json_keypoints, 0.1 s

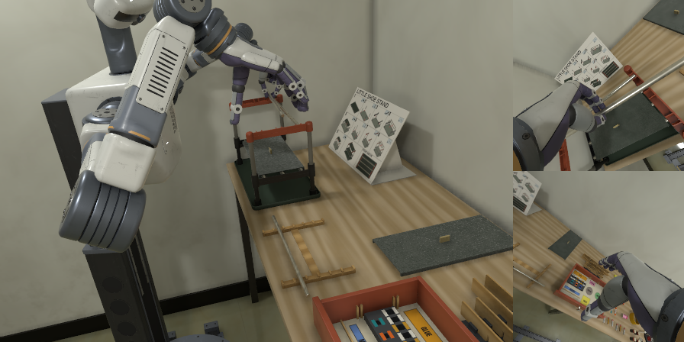R 411 -324 1354, 5 3 -100, 95 29 6, 96, tips 15 -12 123, 21 106 124, 4 106 125, -13 107 122, -28 104 102. L 382 427 1183, -13 6 -99, -97 -22 12, 7, tips 14 -36 124, 23 -59 125, 6 -59 125, -10 -43 56, -22 -42 51. Base. Camera 453 -1036 1572, -9 90 -42, 99 5 -11
{"right": {"points": [404.0, -328.4, 1473.8, 355.2, -341.3, 1350.5, 465.9, -307.4, 1357.7], "thumb": [15.0, -12.1, 123.1], "index": [21.1, 105.6, 124.2], "middle": [4.0, 106.3, 125.3], "ring": [-12.5, 106.7, 121.6], "little": [-28.1, 104.4, 102.2]}, "left": {"points": [398.0, 420.0, 1301.4, 369.0, 423.8, 1184.2, 395.4, 429.9, 1181.0], "thumb": [14.4, -36.2, 124.3], "index": [23.4, -58.5, 125.1], "middle": [6.3, -58.5, 125.4], "ring": [-10.4, -43.2, 55.6], "little": [-22.0, -42.1, 51.1]}, "base": [0.0, 0.0, 0.000]}

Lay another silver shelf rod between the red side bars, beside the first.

{"right": {"points": [404.2, -328.4, 1473.7, 355.4, -341.5, 1350.3, 466.1, -307.6, 1357.5]}, "left": {"points": [377.1, 478.5, 1287.2, 357.5, 477.3, 1168.4, 376.8, 482.0, 1166.8], "thumb": [15.4, -48.0, 120.7], "index": [22.5, -53.1, 123.4], "middle": [6.3, -52.7, 122.3], "ring": [-10.1, -42.7, 55.8], "little": [-21.5, -41.7, 51.6]}, "base": [0.0, -0.2, 0.000]}
